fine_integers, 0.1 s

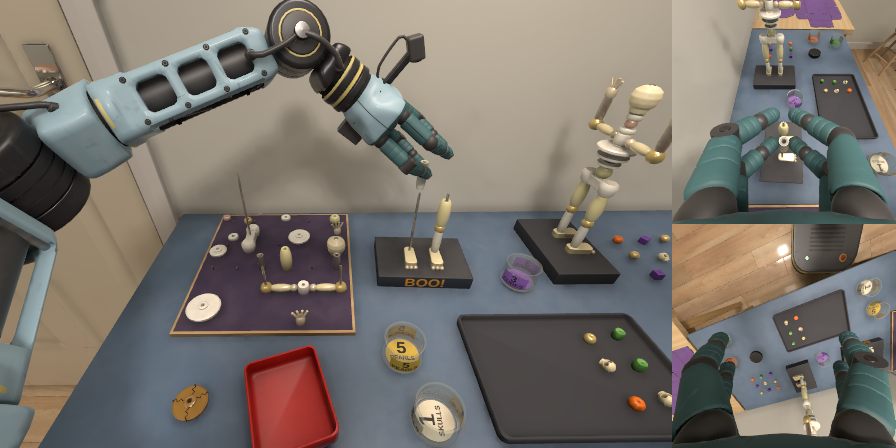R 381 -281 298, 0 0 -100, 0 100 0, 112, tips 19 -66 131, 19 66 131, -19 66 131, -19 -66 131. L 559 46 209, 26 -74 -62, -94 -34 1, 8, tips 19 12 131, 19 -12 131, -19 -13 131, -19 13 131. Base. Head 20 37. Camera 135 29 403, 75 27 -61, 34 -94 0
38099,-28107,29791,-1,-31397,-4,11170,1858,-6587,13115,1857,6572,13120,-1857,6572,13121,-1857,-6572,13120,55879,4566,20908,20040,-14035,9669,781,1857,1193,13110,1857,-1208,13100,-1857,-1273,13106,-1857,1268,13113,0,0,0,3460,6495

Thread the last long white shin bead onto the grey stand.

38103,-28071,29803,-2,-31405,-10,11170,1858,-6583,13117,1857,6567,13123,-1857,6567,13123,-1857,-6567,13123,56072,4354,20785,20033,-13993,9759,768,1857,1151,13130,1857,-1239,13111,-1857,-583,12905,-1857,567,12912,-2,-13,0,3451,6497
